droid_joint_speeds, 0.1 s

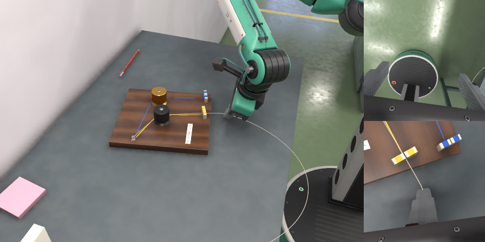R joints 31 109 -55 142 76 -87 127, 241 -512 25, -23 -35 -91, -96 -4 26, 0. L joints 115 11 -92 80 114 -97 70, 578 -29 287, 0 0 -100, 0 -100 0, 110. Torso joints 567. Camera 925 -415 603, -71 -24 -67, -32 95 1

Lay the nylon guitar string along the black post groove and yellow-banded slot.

[-0.01, 0.10, -0.02, 0.12, -0.16, 0.10, -0.29, 1.00, 0.00, 0.00, 0.00, 0.00, 0.00, 0.00, 0.00, 0.00, 0.000]
